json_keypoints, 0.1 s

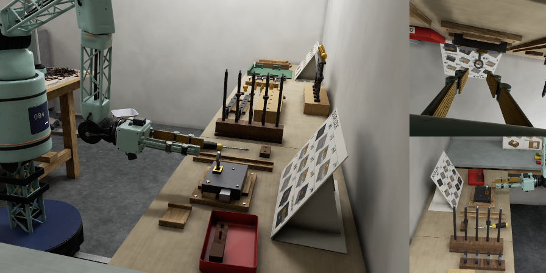R 888 -254 899, 99 7 -8, -7 100 -1, 58. Base. Camera 1167 -1349 1362, -20 91 -35, 97 23 4
{"arm": {"points": [768.6, -262.2, 908.8, 890.6, -293.2, 899.3, 885.3, -215.0, 898.7]}, "base": [0.0, 0.0, 0.000]}

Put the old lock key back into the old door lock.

{"arm": {"points": [758.0, -264.8, 926.2, 880.3, -294.8, 917.3, 874.3, -216.6, 916.8]}}
